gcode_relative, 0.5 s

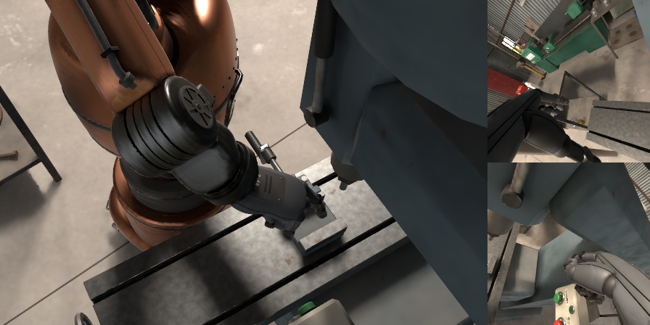R 316 -486 1317, 0 0 -100, 100 0 0, 0, tips 28 67 79, 24 94 102, 5 33 59, -8 32 53. L 593 -78 1310, 0 0 -100, -100 0 0, 81, tips 13 10 103, 18 -89 104, 3 -89 105, -11 -90 102. Camera 309 -730 1873, -6 49 -87, 99 13 0

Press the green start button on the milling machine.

T1 G91 G1 X6.1 Y3.0 Z-28.4 A-7.3 B2.1 C-2.5 S0.0
T1 M100 (thumb) 1.0 -1.7 0.2
T1 M100 (middle) 0.1 1.7 -3.5
T1 M100 (ring) -0.1 -0.2 -1.0
